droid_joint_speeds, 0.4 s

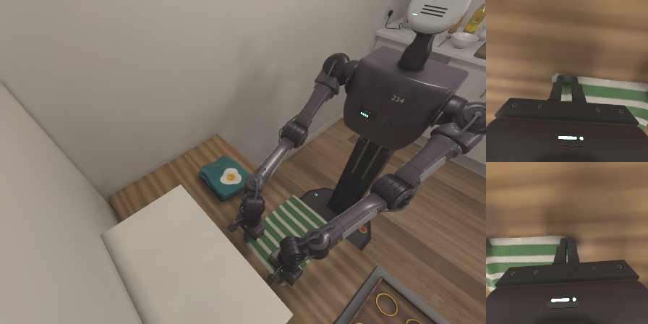R joints 48 -1 -17 38 -35 -70 48, 680 -103 817, 19 4 -98, 0 -100 -4, 2. L joints 55 -7 -16 25 -19 -71 33, 691 81 816, 15 0 -99, -1 -100 0, 17. Torso joints 766. Base. Camera 931 190 1725, -42 -51 -75, -75 66 -3

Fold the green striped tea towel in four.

[0.00, 0.00, 0.00, 0.00, 0.00, 0.00, 0.00, 1.00, 0.02, -0.02, -0.01, -0.04, 0.03, 0.01, 0.00, 0.91, 0.000, 0.000, 0.000, 0.000]
